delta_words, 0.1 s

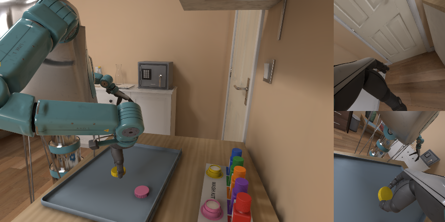R -143 352 539, -1 100 0, -39 -1 92, 23, tips 15 20 124, 15 73 125, 6 43 70. L -276 376 1274, 0 100 0, -93 0 -38, 96, tips 15 12 123, 21 -106 124, 4 -106 125. Base. Camera 419, 1 28 96, 100 -2 0

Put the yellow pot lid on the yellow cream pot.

R right 67 up 5 near 8 cw 2 close 15t501514497i502486497m500500497 L right 0 B500500500
